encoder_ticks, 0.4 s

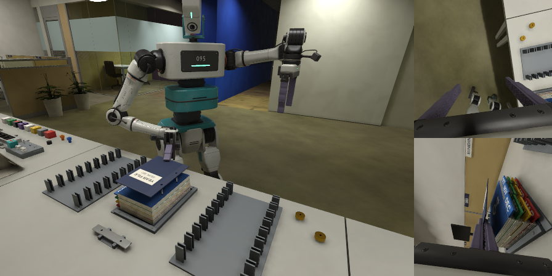R joints -17 32 -43 114 -81 -74 7, 413 -284 116, 91 -42 -3, -4 -3 -100, 2. L joints 101 36 -88 83 -82 99 -103, 520 200 301, 0 0 -100, 49 -87 0, 128. Torso joints 385. Base. Camera 1130 -510 512, -81 45 -38, 48 87 1
1857,2410,1559,3344,1123,1204,2133,2,3192,2457,1050,2995,1110,3180,879,128,385,0,0,2048

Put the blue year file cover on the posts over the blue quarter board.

1868,2409,1544,3312,1117,1197,2159,0,3193,2457,1051,2995,1110,3180,879,128,385,0,0,2048
